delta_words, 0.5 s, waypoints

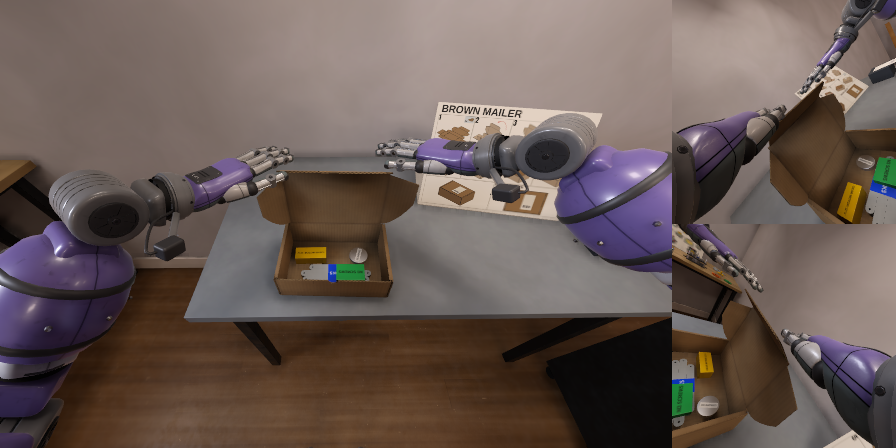R 156 319 377, -20 95 23, -69 -30 66, 29, tips 56 104 75, 27 143 97, 4 153 102, -17 145 98. L -139 315 326, 28 89 36, -54 46 -71, 30, tips 55 -104 74, 27 -143 96, 4 -153 102, -18 -145 97. Base. Head 0 49. Camera 1371, 0 75 66, 100 0 0

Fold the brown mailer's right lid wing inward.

R right 89 down 43 away 31 tipnear 8 ccw 17 tipright 10 close 1t499501499i500500500m500500500r500500500 L right 96 down 13 away 23 tipaway 4 ccw 8 tipright 2 open 1t500500500i500500500m500501500r500500500 B500500500
